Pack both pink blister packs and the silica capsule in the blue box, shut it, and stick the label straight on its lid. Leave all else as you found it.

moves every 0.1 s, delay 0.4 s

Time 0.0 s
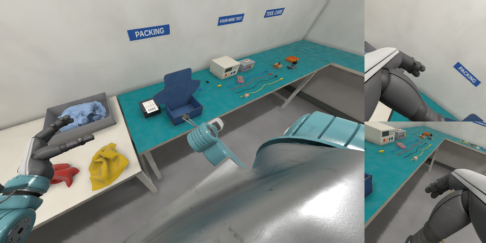C551 R529618335488589543586489549096t515488623i521606624m504606625e566615267 L425573302554508584584503445096t515512623i521394624m504394625e418608186 E464551

hold
Lm500502500
Li498500500m500519499
Li496500500m500544485
Li495500500m501556462
Lm502543456
Li498500500m502519467
Lm501505486
Lm501502493
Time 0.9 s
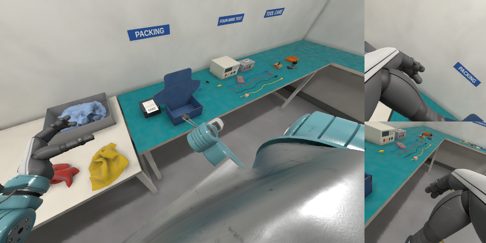C551 R529618335488589543586489549096t515488623i521606624m504606625e566615267 L425573302554508584584503445087t515512623i519395624m504426618e418608186 E464551

Lm500500495
Rm500498500
Ri498500500m500481499
Ri496500500m500456485
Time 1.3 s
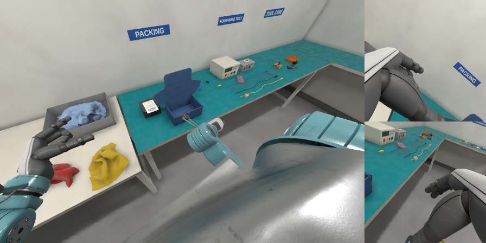C551 R529618335488589543586489549096t515488623i521606624m504606625e566615267 L425573302554508584584503445071t515512623i516395624m506456579e418608186 E464551

Ri495500500m501444462
Rm502457456
Ri498500500m502480467
Rm501495486
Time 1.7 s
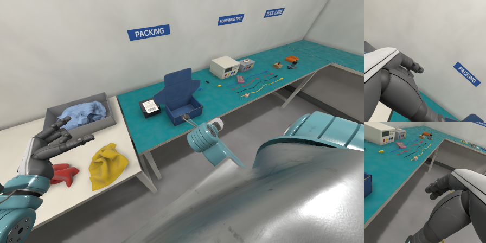C551 R529618335488589543586489549096t515488623i521606624m504602625e566615267 L425573302554508584584503445072t515512623i516395624m506456574e418608186 E464551

Rm501498493
Rm500500495
E510500
E535500
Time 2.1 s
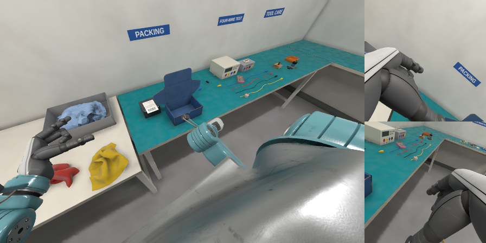C551 R529618335488589543586489549071t515488623i516604624m506544582e566615267 L425573302554508584584503445072t515512623i516395624m506456574e418608186 E464551

E568500
E596499
E608499
E601499
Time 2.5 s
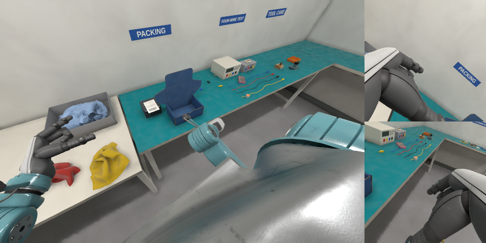C551 R532618334489589543588489547071t515488623i516605624m506543574e567615266 L426573304556508582582503443072t515512623i516395624m506456574e417608188 E465551

E575500
hold
hold
hold
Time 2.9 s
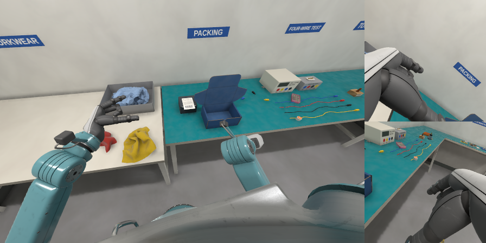C551 R569618313506589544599489509072t515488623i516605624m506543574e575615237 L460573327584508554554503416072t515512623i516395624m506456574e407608224 E488550

hold
hold
hold
hold
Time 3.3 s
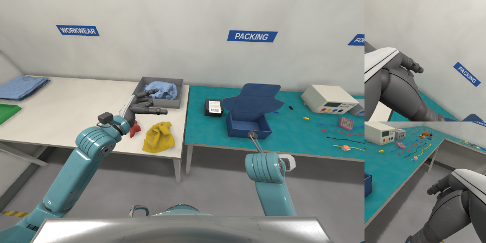C551 R584618298515589542599489489072t515488623i516605624m506543574e574615222 L480573333593508536536503407072t515512623i516395624m506456574e407608242 E500550

hold
hold
R500501501
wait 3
B500498500
B502492501
B503484503
B505476504
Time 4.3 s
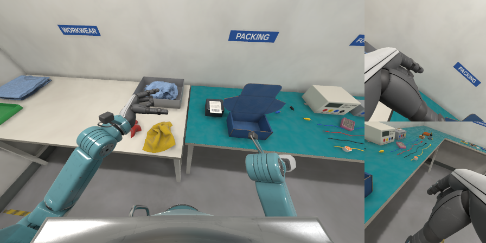C551 R584618298515589542599489489072t515488623i516605624m506543574e574615222 L480573333593508536536503407072t515512623i516395624m506456574e407608243 E500550

B506469505
B508462507
B509456508
B510450509
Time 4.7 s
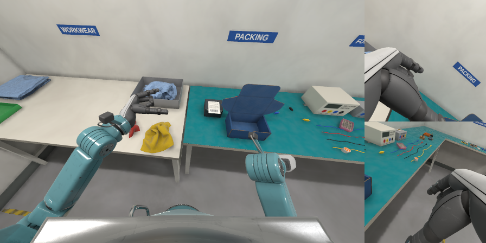C551 R584618298515589542599488489072t515488623i516605624m506543574e573615222 L480574333593508536536503407072t515512623i516395624m506456574e406608243 E500550

R501500500 B511445509
B512441510
B513438511
B514436511
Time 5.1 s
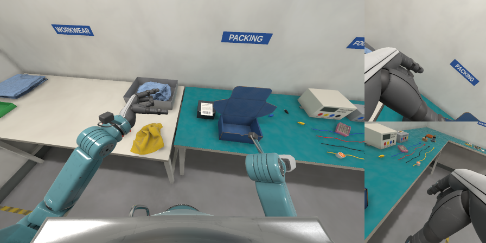C551 R584618298515589542599488489072t515488623i516605624m506543574e575615222 L480573333593508536536503407072t515512623i516395624m506456574e407608243 E500550

B514434511
B514433512
B514433512
B514435511
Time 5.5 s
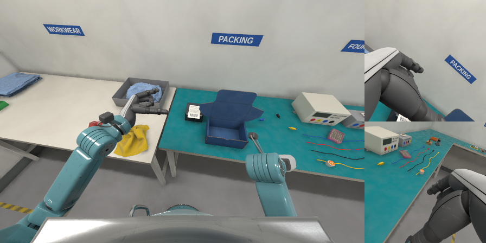C551 R584618298515589542599488489072t515488623i516605624m506543574e574615222 L480573333593508536536503407072t515512623i516395624m506456574e407608243 E500550

B513437511
B512439511
B512443510
B511448509
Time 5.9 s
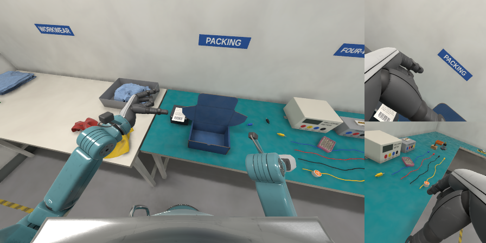C551 R584618298515589542599489489072t515488623i516605624m506543574e574615222 L480573333593508536536503407072t515512623i516395624m506456574e407608243 E500550

B510453508
B508458507
B507465506
B505472505
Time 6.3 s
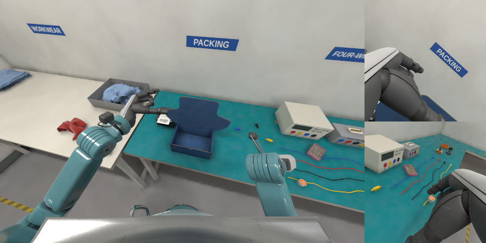C551 R584618298515590542599489489072t515488623i516605624m506543574e571615221 L480573333593508536536503407072t515512623i516395624m506456574e404608243 E500550

B504480503
B503487502
hold
hold
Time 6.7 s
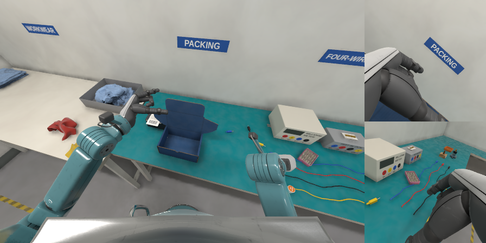C551 R584618298515590542599489489072t515488623i516605624m506543574e572615222 L480573333593508536536503407072t515512623i516395624m506456574e405608243 E500550

hold
hold
hold
hold
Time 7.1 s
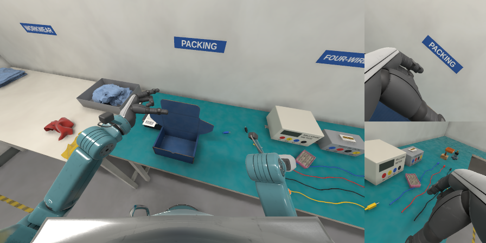C551 R584618298515590542599489489072t515488623i516605624m506543574e574615222 L480573333593508536536503407072t515512623i516395624m506456574e406608243 E500550

R500499500
R502498501502501499500
R506496503506502498500
R509493505509503496500e498499494
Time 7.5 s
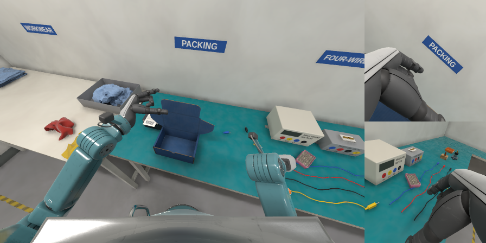C551 R584618298515589542599489489072t515488623i516605624m506543574e574615222 L480573333593508536536503407072t515512623i516395624m506456574e407608243 E500550

R512489506511504495500e496500493
R514486507514505493500e496499492
R517483507517505492500e497499489
R518479507519504490500e496498487
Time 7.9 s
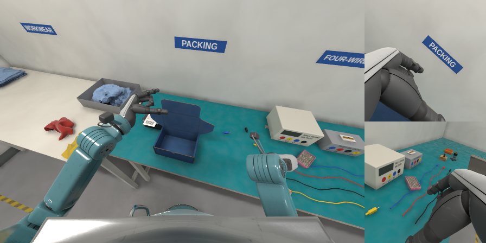C551 R585617299517588545598488487072t515488623i516605624m506543574e575615221 L480573333593508536536503407072t515512623i516395624m506456574e407608243 E500550

R518474506521504489500e496497486
R518470505522503487500e496497485
R516467504523500485500e496496483
R513464503523498483500e495496481
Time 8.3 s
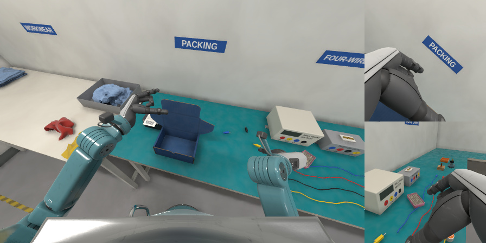C551 R592611302528575560596482477072t515488623i516605624m506543574e573614218 L480573333593508536536503407072t515512623i516395624m506456574e407608243 E500550

R507461502523495482500e494494481
R500462502522491481500e494493480
R493464502519487481500e494492478
R486469503516483481500e494492478
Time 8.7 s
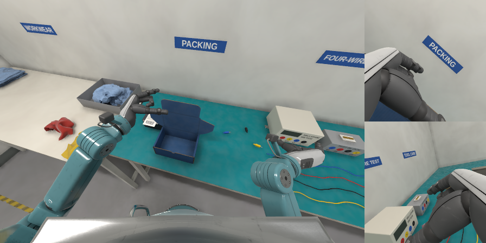C551 R600597306541546578591474467071t515488623i516605624m506543574e571613212 L480574333593508536536503407072t515512623i516395624m506456574e407608243 E500550

R477475505513479481500e495491479
R469481506511475483500e496491481
R464488507508473487500e499491484
R462498508504471491500e501492487
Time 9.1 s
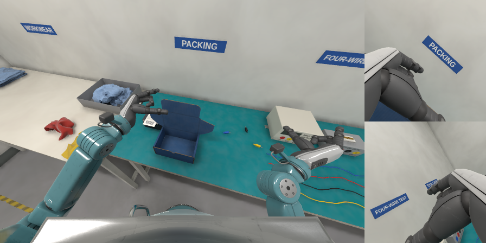C551 R599578307536505593586459469071t515488623i516605624m506543574e569611204 L480574333593508536536503407072t515512623i516395624m506456574e407608243 E500550

R462510509499471495500e502493489
R465521508492472498500e502493489
R470532506486475501500e502493489
R477542504480479504500e502493489
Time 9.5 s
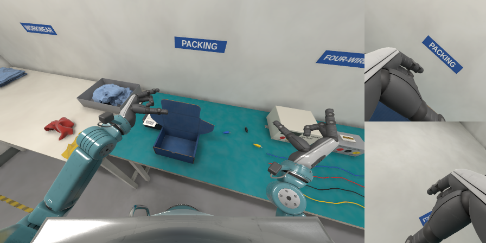C551 R585570310499487599582443493071t515488623i516605624m506543574e567607196 L480573333593508536536503407072t515512623i516395624m506456574e407608243 E500550

R485550502475484506500e502493489
R495555498473490507500e501492490
R503557493471496509500e501492490
R515558488470503510500e500493490
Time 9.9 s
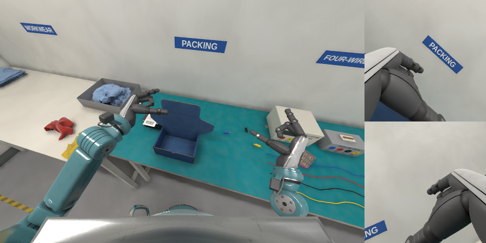C551 R569581313462501592576444532072t515488623i516605624m506543574e567604191 L480574333593508536536503407072t515512623i516395624m506456574e407608243 E500550

R523555483471509509500e500493491
R530552479473514508500e499493491
R535546475476519507500e499493492
R539540472479522506500e499494493
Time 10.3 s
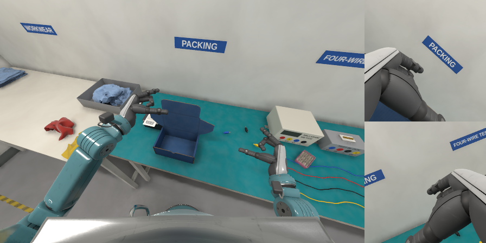C551 R567603311449527582575467558072t515488623i516605624m506543574e567601187 L480574333593508536536503407072t515512623i516395624m506456574e407608243 E500550

R542532470482524503500e499494494
R542525468485525501500e499495494
R540518468489525500500e498495495
R538512469492524498500e498496495
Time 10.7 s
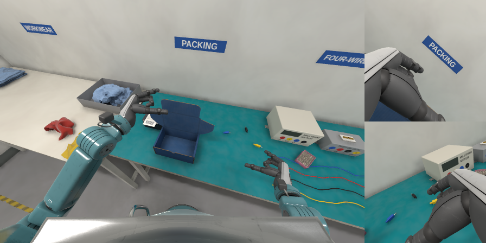C551 R581628301461555574589502545071t515488623i516605624m506543574e568598183 L480573333593508536536503407072t515512623i516395624m506456574e407608243 E500550

R535506471494522497500e499496496
R531502473496520496500e499497497
R526500476498518496500e499497497
R521499480499515496500e499498498
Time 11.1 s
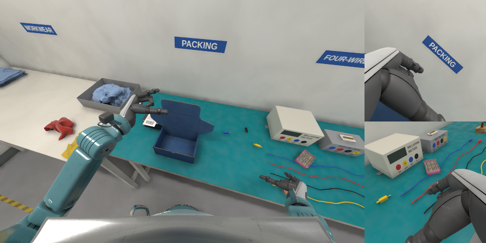C551 R600639287487569571599509510071t515488623i516605624m506543574e568595180 L480573333593508536536503407072t515512623i516395624m506456574e407608243 E500550

R516498484499511496500e499499498
R512498488500508497500e499499499
R507498493500505498500e500499499
R503499497
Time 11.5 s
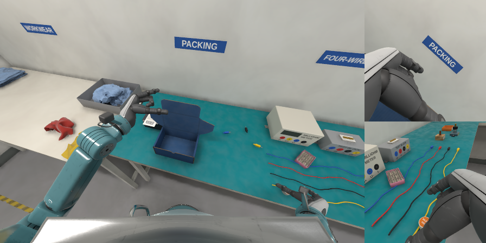C551 R613640277508572569599505484072t515488623i516605624m506543574e567593178 L480574333593508536536503407072t515512623i516395624m506456574e407608243 E500550

hold
hold
hold
hold
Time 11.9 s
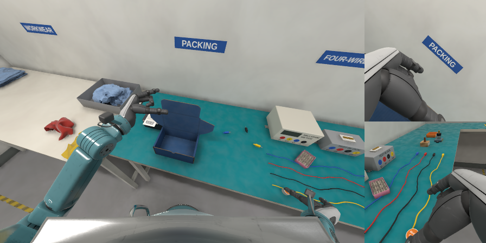C551 R619639272520572566596500471072t515488623i516605624m506543574e567593178 L480573333593508536536503407072t515512623i516395624m506456574e407608243 E500550

hold
R499500501
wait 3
R500502500e512498498 L500502500e506505498
R500505500e530495497 L500506500e514513495
R501510500e538495498 L501510500e519519494
R501513500e525502500 L501512501e520522495
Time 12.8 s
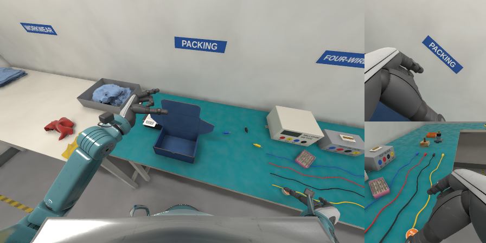C551 R618639272520572566596500471072t515488623i516605624m506543574e567593178 L480574333593508536536503407072t515512623i516395624m506456574e407608243 E500550

R500514500e509508501 L500514501e519522496
R499513500e501511501 L499514500e516521496
R500511500e500509500 L499511499e515518497
R500508500e499506500 L500507499e514513497
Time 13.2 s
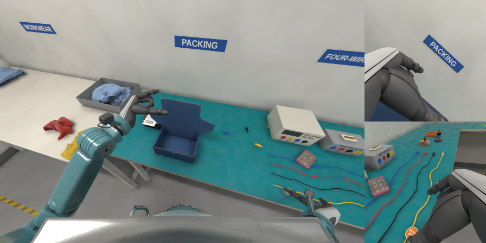C551 R618639271520572566596500471072t515488623i516605624m506543574e577590177 L480574333593508536536503407072t515512623i516395624m506456574e412611241 E500550

R500503500 Le512507497
hold
L500500500
hold
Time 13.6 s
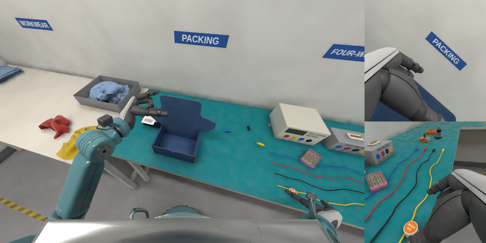C551 R619639270520572566596500471072t515488623i516605624m506543574e579587175 L480574331593508536536503407072t515512623i516395624m506456574e419614237 E500550

hold
R500502500t500505501i499495501 L495505500499499501500t500495501i499505501
R501503501t500511501i499489501 L487512500498498503500t500489501i499511501
R501505503t500512501i500489501 L477520499497496505500t500488501i500511501
R501507504t500513500i500488500 L469527499495494507500t500487500i500512500
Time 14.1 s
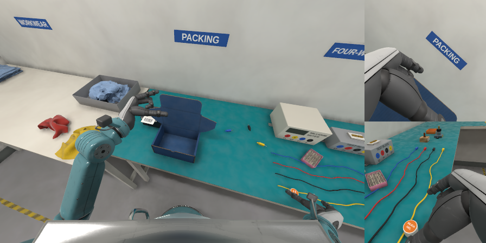C551 R619639269520572566596500471072t515488623i516605624m506543574e579587175 L480573330593508536536503407072t515512623i516395624m506456574e422615236 E500550

R501509504t500512500i500487500 L461534499494492509500t500488500i500511500
R501511504t500513500i500488500 L457538499493491511500t500490501i500511501m500500499
R501511505t500511500i500489500m500500499 L455540499493491511500t500497500i500502500m500501500
R502511505t500502500i500498500m500500501 L455540499493491511500t500492500i500507500
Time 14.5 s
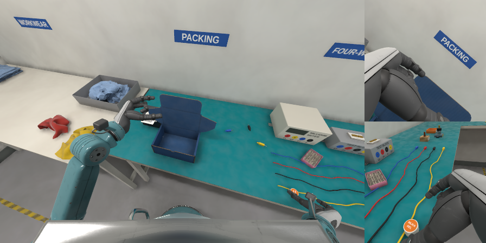C551 R619640270520572566596500471055t515499624i515594625m506543574e579588175 L473580330591514539540501408055t515501624i515406625m506456574e418614232 E500550

R502511505t500503500i500495500m500500501e502506507 L456540499493491511500t501480498i502518498m500500498
R501511505t499500500i500501500e502506507 L457540500493491511500t500499500i500502500m500499500
R501511505t500501500e501506507 L460536500494491510500t500506500i500494500m500500501
R501510505m500500499e500507506 L465531500494492508500
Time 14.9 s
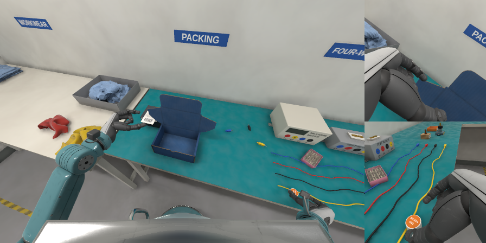C551 R619644272520572566596500471035t515512624i515581625m506543574e579591178 L457594330583529547549499413040t515491625i515416626m506456574e410610222 E500550

R502510504e500506506 L474524499495494506500
R502509503e500505505 L483516500497497504500
R501506502e500503504 L492507500499498502500
R500504502e500502503
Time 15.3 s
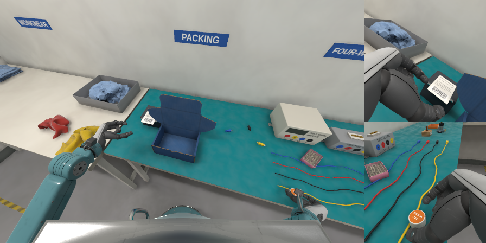C551 R620649274520572566596500471033t515513624i515579625m506543575e579594181 L438611330571546553560500420031t516485625i516421625m506456574e406606215 E500550

Re500502502 L500500500
hold
hold
hold
